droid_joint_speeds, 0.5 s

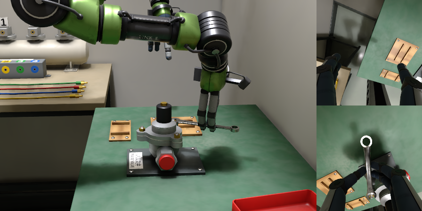R joints -8 13 70 39 -68 112, 546 -86 96, -6 2 -100, -38 -92 0, 7, tips 0 -14 145, 12 11 146, -12 10 146. L joints 26 3 99 41 -106 90, 459 325 192, 0 -1 -100, 26 -97 1, 126, tips 0 75 145, 12 -73 147, -12 -74 147. Torso joints 815. Base. Camera 366 -1021 457, 6 95 -32, 100 -6 0

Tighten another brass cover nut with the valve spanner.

[0.04, -0.21, 0.27, -0.19, 0.27, 0.53, 1.00, 0.000, 0.000, 0.000, 0.000, 0.000, 0.000, 0.000, 0.000, 0.000, 0.00, 0.00, 0.00, 0.00, 0.00, 0.00, 0.00, 0.000, 0.000, 0.000, 0.000, 0.000, 0.000, 0.000, 0.000, 0.000, 0.000, 0.000, 0.000, 0.000]
